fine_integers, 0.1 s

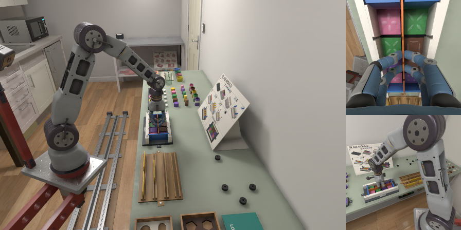R 710 -277 51, -1 0 -100, 45 -89 0, 0, tips 19 -7 146, 18 7 146, -18 7 146, -18 -7 146. Base. Camera -228 -739 708, 80 32 -50, 36 -93 -1
70980,-27710,5095,-30559,-7266,140,0,1869,-683,14631,1842,724,14633,-1842,706,14595,-1842,-702,14591,0,0,0

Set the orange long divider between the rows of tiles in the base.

70986,-27707,4503,-30564,-7269,135,0,1868,904,13806,1842,-1616,13348,-1842,-1619,13358,-1842,1441,13392,3,-6,0
